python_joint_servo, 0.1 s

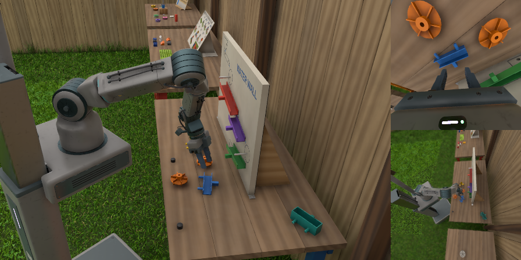R joints 55 67 43 119 71 -54 -41, 476 -200 102, 10 -34 -93, 95 32 -1, 44. Torso joints 606. Base. Camera -401 -986 967, 61 60 -52, 71 -71 2
arm.servo_j([0.953, 1.163, 0.756, 2.074, 1.245, -0.936, -0.715])
arm.gripper.move(0.044)
torso.move(0.606)
base.move(0.000, 0.000, 0.000)

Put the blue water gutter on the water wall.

arm.servo_j([0.979, 1.186, 0.675, 2.108, 0.938, -0.901, -0.745])
